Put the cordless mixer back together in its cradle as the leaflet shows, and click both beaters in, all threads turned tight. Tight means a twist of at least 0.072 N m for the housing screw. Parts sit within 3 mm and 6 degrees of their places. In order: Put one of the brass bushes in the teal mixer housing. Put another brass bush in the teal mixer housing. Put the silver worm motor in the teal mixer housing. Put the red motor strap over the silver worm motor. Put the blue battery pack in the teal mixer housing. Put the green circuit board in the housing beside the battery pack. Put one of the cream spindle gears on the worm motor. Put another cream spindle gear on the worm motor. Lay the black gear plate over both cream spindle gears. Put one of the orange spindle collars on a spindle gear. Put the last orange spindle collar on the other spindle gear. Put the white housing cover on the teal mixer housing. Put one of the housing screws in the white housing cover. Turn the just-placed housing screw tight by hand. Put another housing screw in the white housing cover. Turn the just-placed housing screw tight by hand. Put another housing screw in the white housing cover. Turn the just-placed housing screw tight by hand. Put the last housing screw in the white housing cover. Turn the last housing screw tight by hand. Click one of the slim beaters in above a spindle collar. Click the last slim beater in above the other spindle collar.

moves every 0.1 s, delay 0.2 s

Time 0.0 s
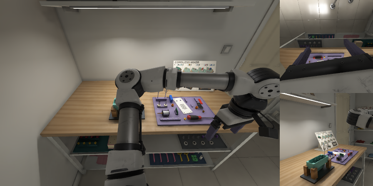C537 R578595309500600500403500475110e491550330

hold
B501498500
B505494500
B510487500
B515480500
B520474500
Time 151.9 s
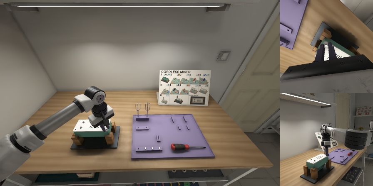C537 R453627336501600500441500419014e406576260

R500500500500439500500e500495499
R500499500500439500500
R500500500500439500500
R500500500500438500500
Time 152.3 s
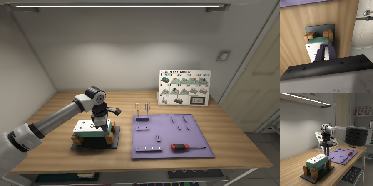C537 R453628336500600499526499404014e407572259

R500500500500438500500
R500500500500439500500
R500500500500439500500
R500500501500439500500
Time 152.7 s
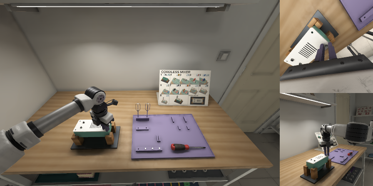C537 R453628336500600499592499461014e407568259

R500500500500439500500e502491500
R500500500500438500500
R500500500500438500500
R500499500500439500500
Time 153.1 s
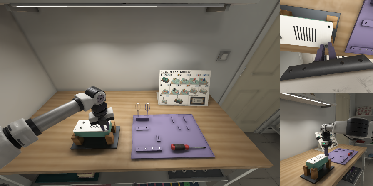C537 R453628336501600499588500547014e408564259

R500500500500439500500
R500500500500439500500e504487500
R500500500500439500500
R501500500500438500500
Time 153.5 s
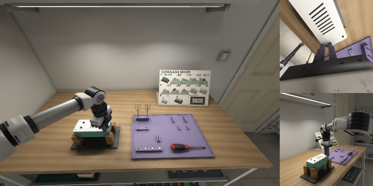C537 R453628336501600499518500598014e409558258

R500500500500442500500
R500499500500464500500
R500500500500486500500
hold
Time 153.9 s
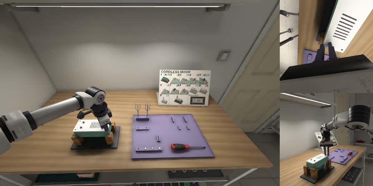C537 R453627336501600500439500579014e411551258

hold
R500499500500501500486
Re498504499
hold
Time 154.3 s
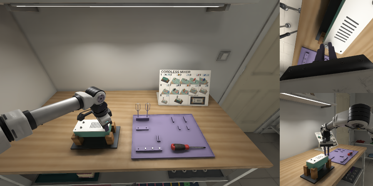C537 R453627336501600500435501576014e412550258

hold
hold
hold
hold
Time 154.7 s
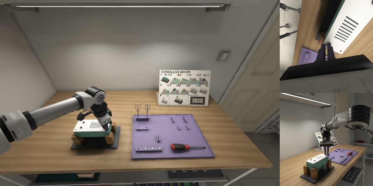C537 R453627336501600500435501576008e411551258

hold
R500500500500504500500
R500500500500525500500
R500500500500547500500
R500500500500559500500
R500500500500561500500
